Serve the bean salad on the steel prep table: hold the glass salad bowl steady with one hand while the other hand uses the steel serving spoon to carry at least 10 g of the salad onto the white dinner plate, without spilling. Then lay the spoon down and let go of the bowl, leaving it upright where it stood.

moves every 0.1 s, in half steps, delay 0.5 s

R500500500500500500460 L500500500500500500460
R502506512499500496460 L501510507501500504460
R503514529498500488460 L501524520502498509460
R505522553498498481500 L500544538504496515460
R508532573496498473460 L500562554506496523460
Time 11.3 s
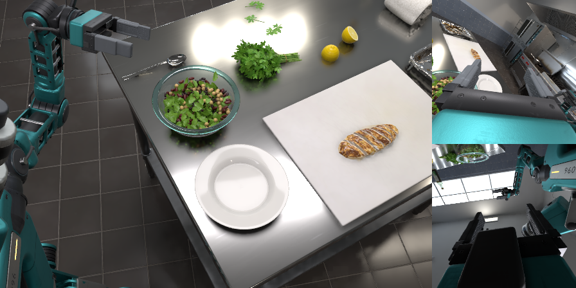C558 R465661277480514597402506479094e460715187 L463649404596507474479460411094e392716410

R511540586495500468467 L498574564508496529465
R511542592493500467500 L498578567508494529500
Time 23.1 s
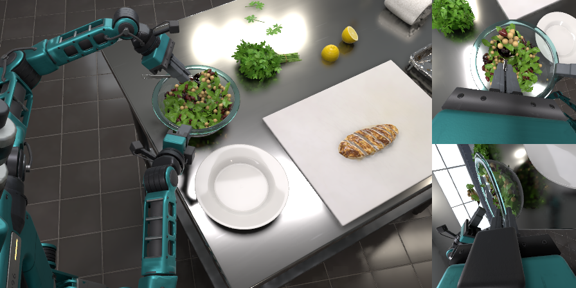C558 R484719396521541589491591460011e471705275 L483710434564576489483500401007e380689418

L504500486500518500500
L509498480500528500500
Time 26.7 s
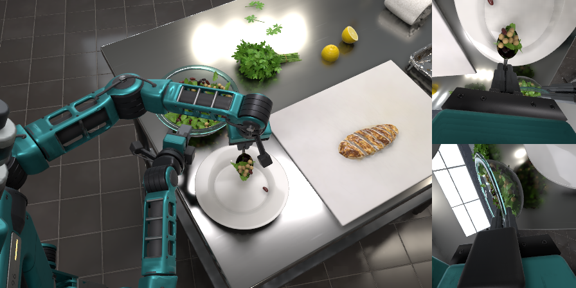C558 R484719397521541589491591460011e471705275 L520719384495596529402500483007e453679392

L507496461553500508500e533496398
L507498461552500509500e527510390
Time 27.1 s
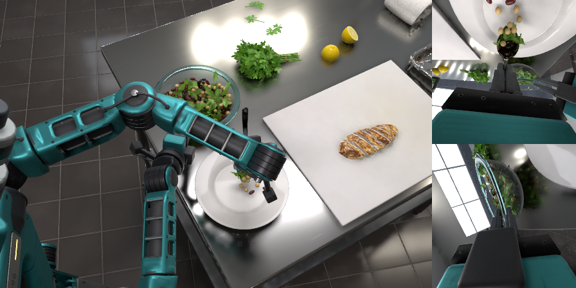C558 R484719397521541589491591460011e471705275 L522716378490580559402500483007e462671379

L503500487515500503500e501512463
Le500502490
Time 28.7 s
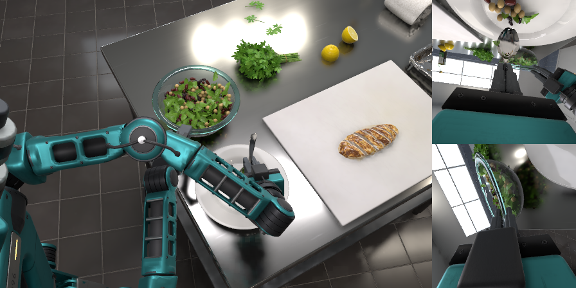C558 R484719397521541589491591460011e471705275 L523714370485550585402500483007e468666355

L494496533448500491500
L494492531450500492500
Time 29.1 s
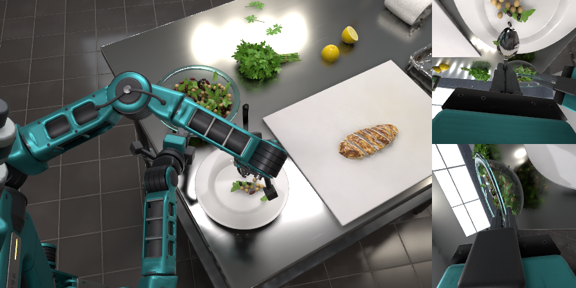C558 R484719396521541589491591460011e471705275 L522712378490580559401500483007e461658375

R500500500 L495476519464498494500
L486472524465494492500
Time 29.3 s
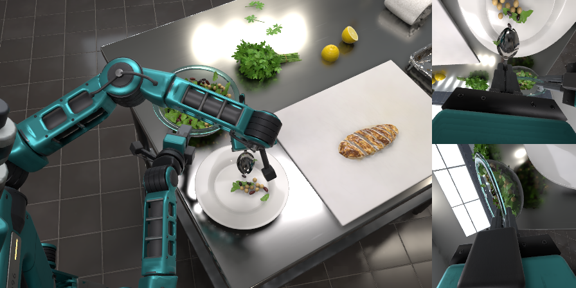C558 R484719396521541589491591460011e471705275 L521712382493590542401500483007e456658384

L472472536464490491500
L452480552467484491500
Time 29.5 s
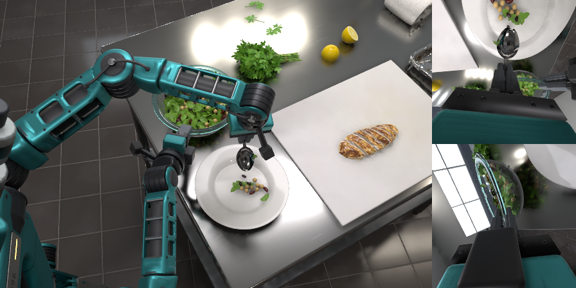C558 R484719396521541589491591460011e471705275 L520711385496597524401500483007e452659391

L434492564474476493500
L424498568479468496500
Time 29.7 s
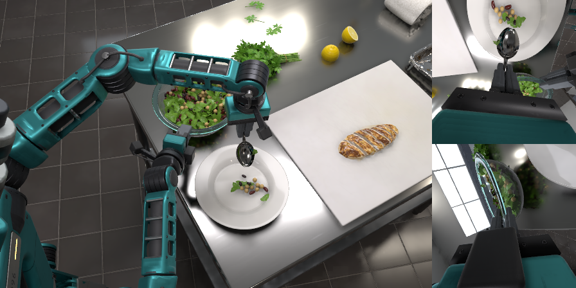C558 R484719396521541589491591460011e471705275 L520708388499600504401500483007e448660395

L420502563485462497500
L422500556493456501500
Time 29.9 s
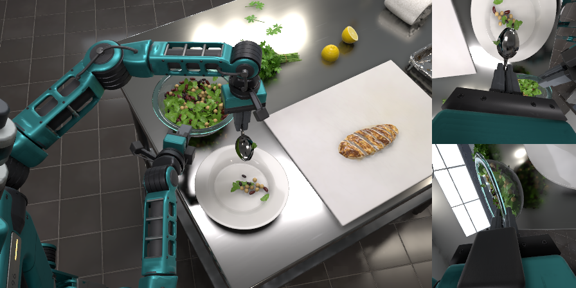C558 R484719396521541589491591460011e471705275 L518705391503599490402501480007e445661399

L424498546497452505500
L433494534499450508500
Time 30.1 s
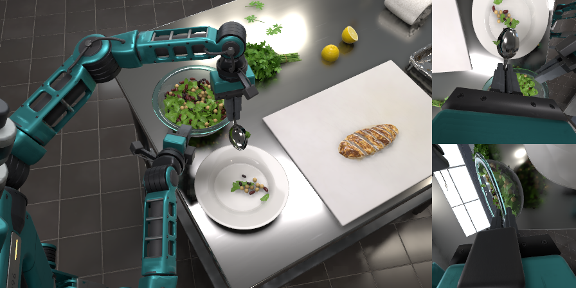C558 R484719396521541589491591460011e471705275 L512703398508597479404501473007e438663405

L440494528502448512500
L445492522503448513500
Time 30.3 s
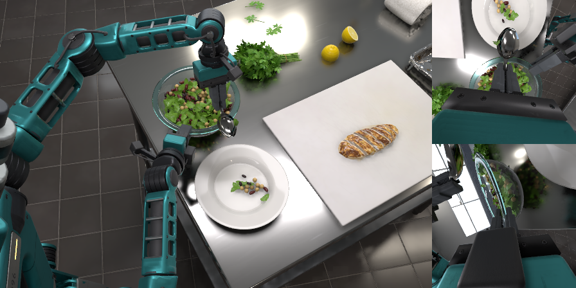C558 R484719396521541589491591460011e471705275 L503703405512595473408500460007e427665412

L451492516503450513500
L456492513504450512500
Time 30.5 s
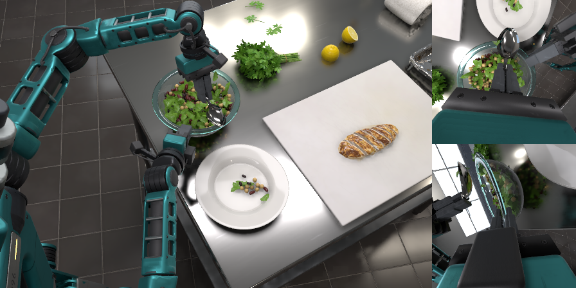C558 R484719396521541589491591460011e471705275 L494703411517595473417499444007e416667417

L460490512504450512500
L463490512503448513500
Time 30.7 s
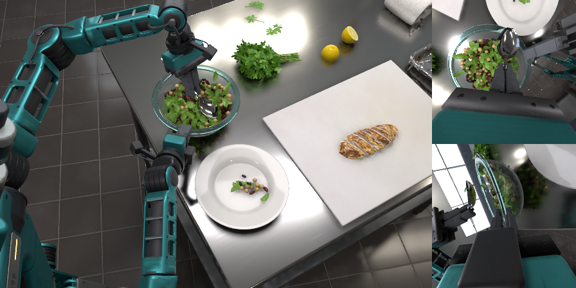C558 R484719396521541589491591460011e471705275 L487703415518596477430496429007e408669419

L466492512504448515500
L469492510506450513500
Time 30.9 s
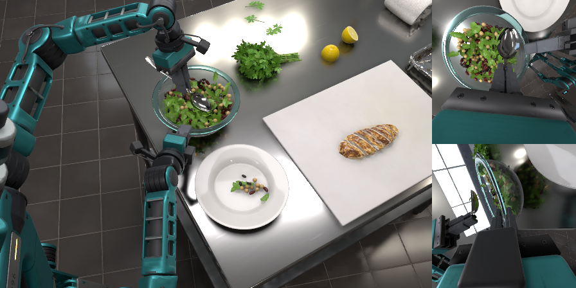C558 R484719396521541589491591460011e471705275 L483702417518596481442495419007e402670420

L474492509504450512500
L479494509504450515500e500488497
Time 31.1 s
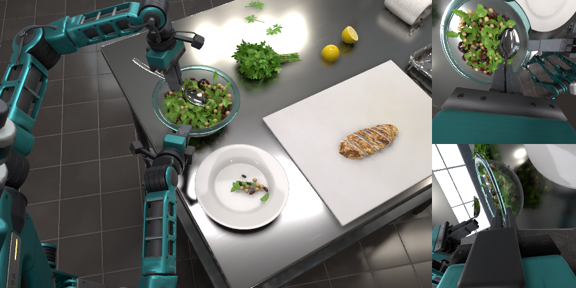C558 R484719396521541589491591460011e471705275 L476701418517598487463494407007e398670420

L483496511502454519500e512486498
L489498509499464521500
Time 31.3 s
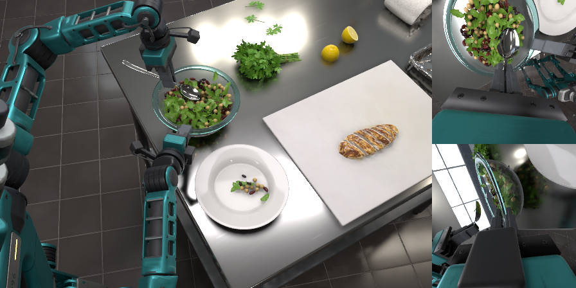C558 R484719396521541589491591460011e471705275 L472700420514599491483494402007e396671420

L495506507496476524500
L501508504493486526500
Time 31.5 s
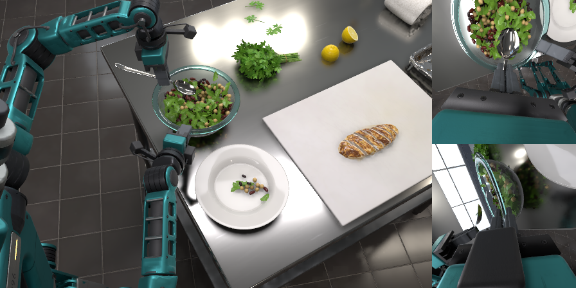C558 R484719396521541589491591460011e471705275 L470699421511599495497495400007e395671420

L503512503492494528500
L507518502490498526500e546476490
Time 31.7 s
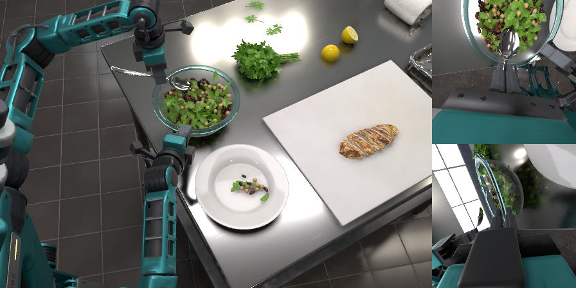C558 R484719396521541589491591460011e471705275 L467698422505600499521498402007e395670420

L508524504490500526500e545468486
L509524505494500518500
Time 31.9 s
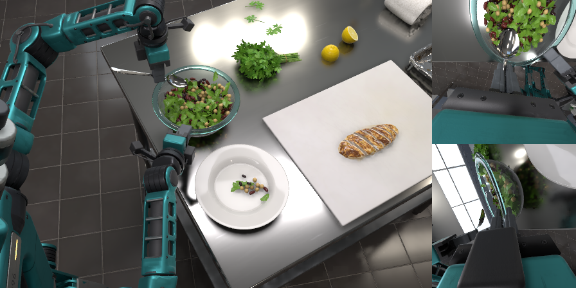C558 R484719396521541589491591460011e471705275 L466699423497600498533499406007e398669420

L509526505496500508500
L508528504
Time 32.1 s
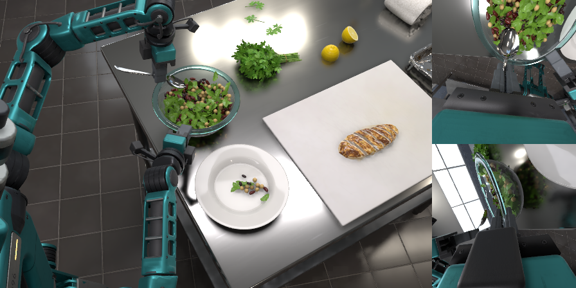C558 R484719396521541589491591460011e471705275 L466700423486599494537500407007e402667420

L510528502
L511528504502500499500
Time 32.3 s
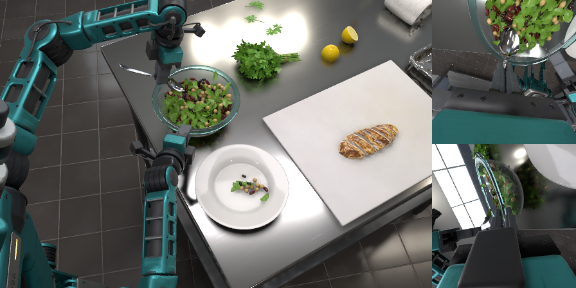C558 R484719397521541589491591460011e471705275 L467701424478597491538500407007e407665418

L509528505502500496500
L509528505502500493500
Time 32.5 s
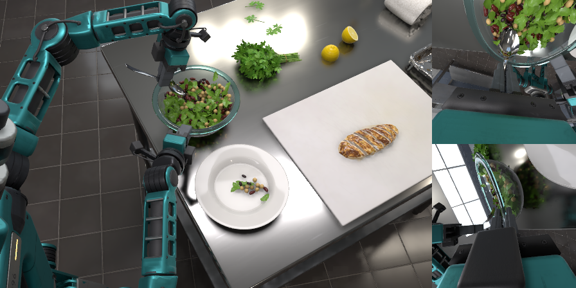C558 R484719396521541589491591460011e471705275 L468705424470595488538500407007e412662417

L511530504504500492500
L514528504505500488500
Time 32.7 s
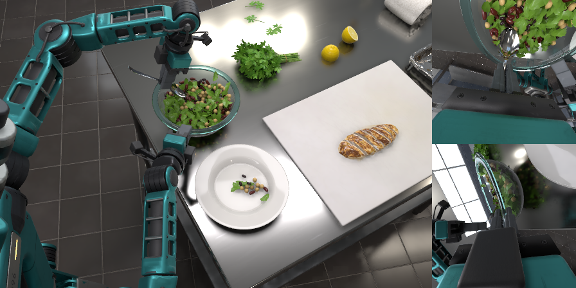C558 R484719396521541589491591460011e471705275 L469708425470595488538500407007e413663417

L515524506506500485500
L514524507506500485500
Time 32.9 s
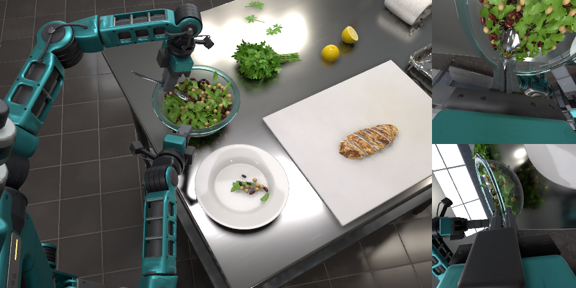C558 R484719396521541589491591460011e471705275 L470711425470595488538500407007e414664417

L516524507507500484500
L519520508508500481500
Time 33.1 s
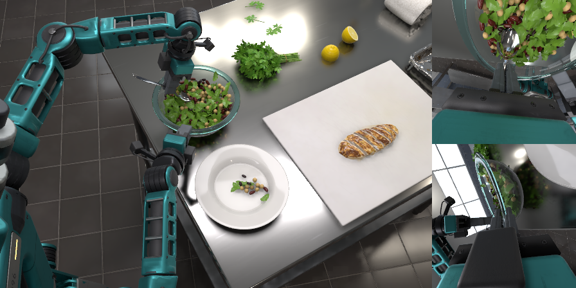C558 R484719396521541589491591460011e471705275 L471715426473596489538500407007e414665417

L519514508508500481500
L519510508508500481500
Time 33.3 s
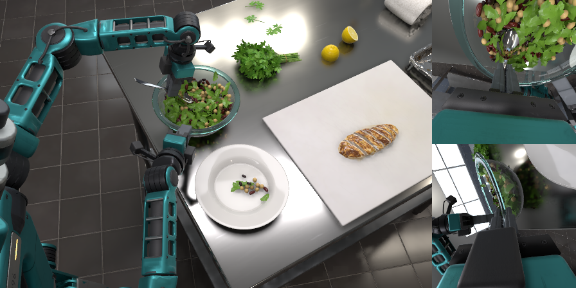C558 R484719396521541589491591460011e471705275 L473718426478597491538500407007e413666417

L519506508508500478500
L516502507508500478500
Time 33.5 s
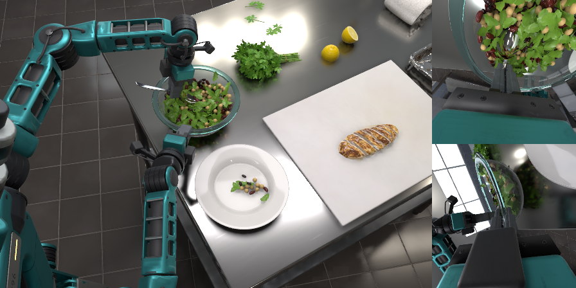C558 R484719396521541589491591460011e471705275 L475720427484598494538500407007e411667418

L515498506509500480500
L515494506509500480500
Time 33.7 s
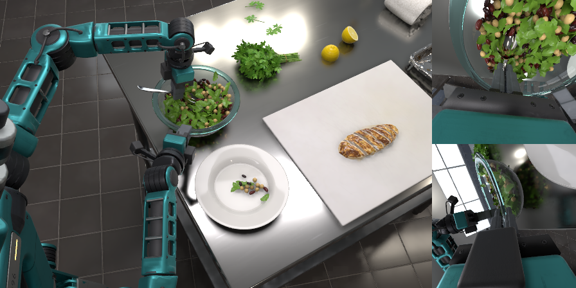C558 R484719396521541589491591460011e471705275 L477722428491600497538500407007e409668419

L515492506508500478500
L512492505508500478500
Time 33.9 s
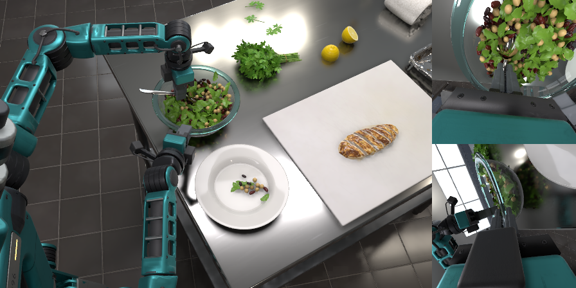C558 R484719396521541589491591460011e471705275 L478723428496600499538500407007e407669419

L508490504508500481500
L505486503508500481500
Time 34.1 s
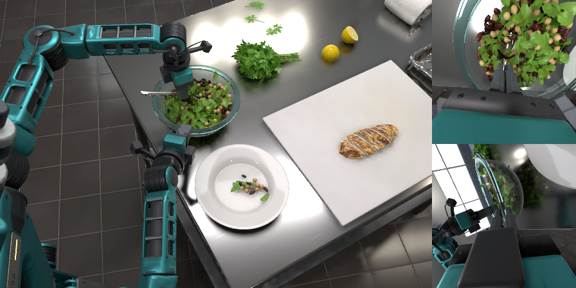C558 R484719397521541589491591459011e471705275 L480723429507600503538500407007e404670420

L503484500508500481500
L496482498509500480500
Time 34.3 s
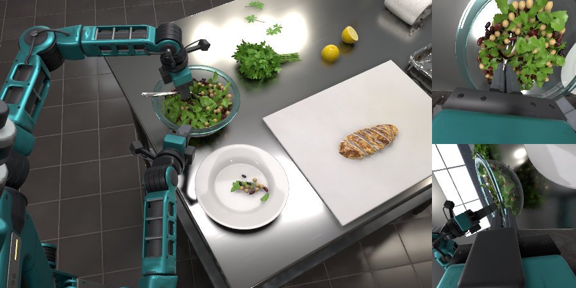C558 R484719396521541589491591460011e471705275 L482723430513599506538500407007e401671420

L492480496508500478500
L489478496508500478500
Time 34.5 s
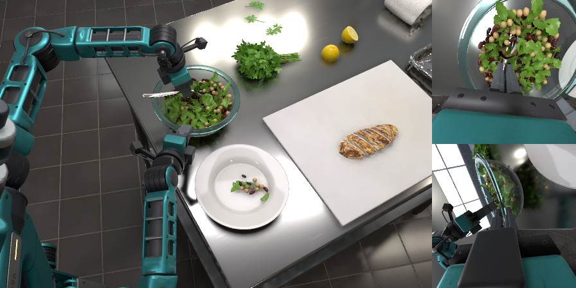C558 R484719396521541589491591460011e471705275 L483722430523597509538500407007e398672420

L488478495509500480500
L488478495509500480500
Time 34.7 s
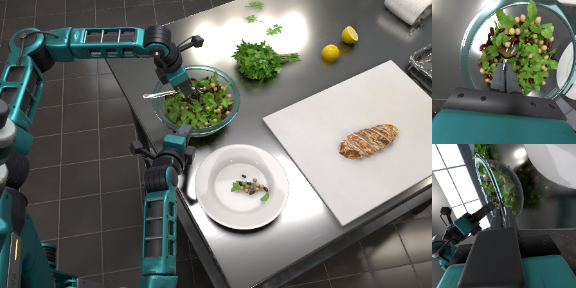C558 R484719396521541589491591460011e471705275 L484720431530595512538500407007e395673421

L488478495508500478500
L488480495508500481500
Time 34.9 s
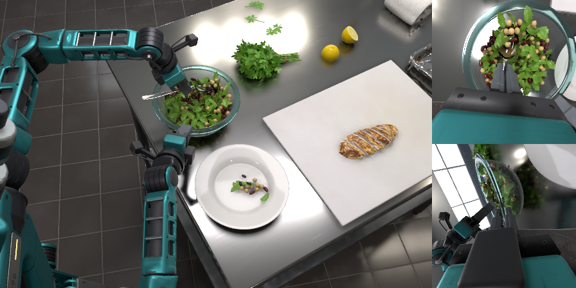C558 R484719396521541589491591460011e471705275 L483718430538591515538500407007e391674421

L489482496506500485500
L494490499504500492500
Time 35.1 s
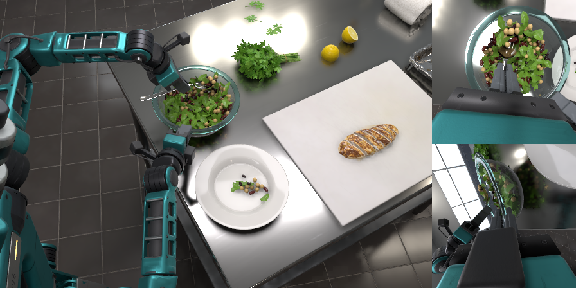C558 R484719396521541589491591460011e471705275 L482716430543588517538500407007e385676420

hold
L500500500
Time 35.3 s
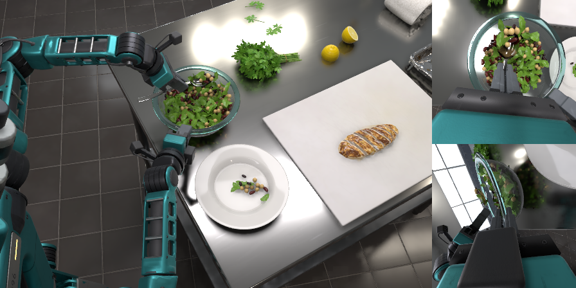C558 R484719396521541589491591460011e471705275 L481713429552583521538500407007e380678419

hold
hold
